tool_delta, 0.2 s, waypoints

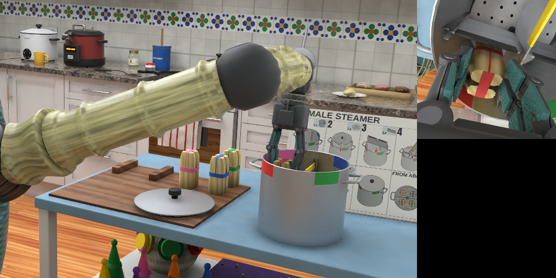R 211 381 1424, -7 98 -16, 90 0 -43, 50. Camera 566, 1 23 97, 100 -5 0

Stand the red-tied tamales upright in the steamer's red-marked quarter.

R503499519500500500490
